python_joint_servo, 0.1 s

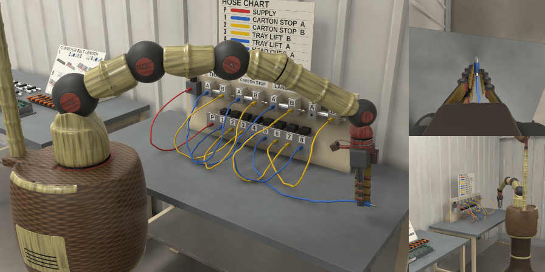R joints 65 66 14 39 -4 56 33, 371 -775 70, -1 -10 -99, -99 12 0, 13. Torso joints 341. Base. Camera -959 -829 805, 85 37 -38, 39 -92 -2
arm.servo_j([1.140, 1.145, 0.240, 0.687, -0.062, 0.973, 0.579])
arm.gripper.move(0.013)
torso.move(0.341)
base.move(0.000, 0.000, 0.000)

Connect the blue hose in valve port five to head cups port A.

arm.servo_j([1.136, 0.981, 0.287, 0.816, -0.046, 0.966, 0.435])
arm.gripper.move(0.000)
